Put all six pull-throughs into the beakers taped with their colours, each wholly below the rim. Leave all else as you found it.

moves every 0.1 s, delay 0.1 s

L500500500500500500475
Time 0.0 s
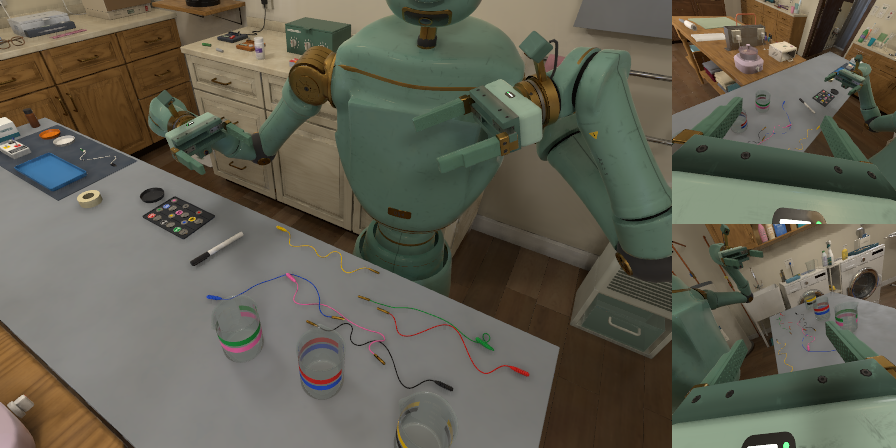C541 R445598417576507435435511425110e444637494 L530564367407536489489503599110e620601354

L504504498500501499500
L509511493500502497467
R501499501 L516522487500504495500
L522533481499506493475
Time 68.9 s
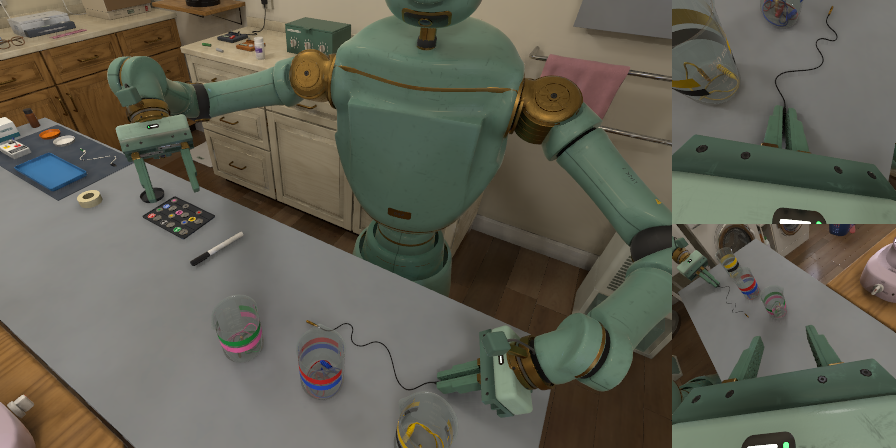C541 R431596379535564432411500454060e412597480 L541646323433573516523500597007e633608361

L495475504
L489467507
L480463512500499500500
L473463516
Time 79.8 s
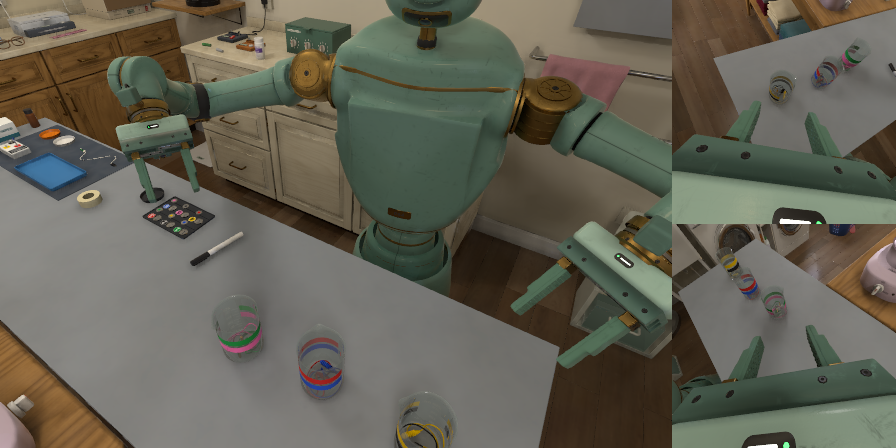C541 R431596379535564432411500454060e412597480 L557595311434571475464500593063e647586363

done
